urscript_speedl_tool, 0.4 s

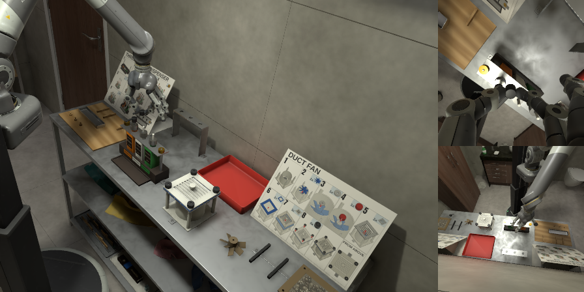R -225 733 1249, -1 100 0, 99 1 -14, 15, tips 0 -21 175, 30 95 176, 0 18 177, -30 95 176. Base. Camera 978, 7 57 82, 99 -13 0

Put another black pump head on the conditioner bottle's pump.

speedl(in_tool([-0.122, 0.052, 0.031, 0.01, 0.00, -0.02]), a=5)
rq_move(254)
set_thumb([0.000, 0.000, 0.000])
set_index([0.000, 0.000, 0.000])
set_middle([0.000, 0.000, 0.000])
set_ring([0.000, 0.000, 0.000])
set_base([0.000, 0.000, 0.000])
